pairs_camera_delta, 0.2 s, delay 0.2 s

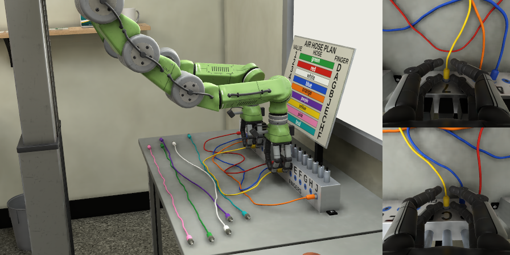R 276 127 1592, 3 96 28, -21 -27 94, 12, tips 19 -15 146, 18 13 146, -18 15 146, -18 -15 146. L 222 60 1831, 3 96 28, -21 -26 94, 12, tips 19 15 146, 18 -13 146, -18 -15 146, -18 15 146. Base. Camera 1429, -4 -96 -28

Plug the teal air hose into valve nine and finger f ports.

R: position x=-15 y=-18 z=-15 rotation rx=+0.2 ry=+4.1 rz=+1.3 grip=+8 thumb thumb_x=+0 thumb_y=-2 thumb_z=+1 index index_x=+0 index_y=+5 index_z=+1 middle middle_x=+0 middle_y=+3 middle_z=+0 ring ring_x=+0 ring_y=-3 ring_z=+1 | L: position x=-18 y=-23 z=+1 rotation rx=-0.2 ry=-4.6 rz=-1.3 grip=+8 thumb thumb_x=+0 thumb_y=+3 thumb_z=+0 index index_x=+0 index_y=-5 index_z=+1 middle middle_x=+0 middle_y=-4 middle_z=+0 ring ring_x=+0 ring_y=+3 ring_z=+0 | base forward=+0 left=+0 turn_left=+0.0
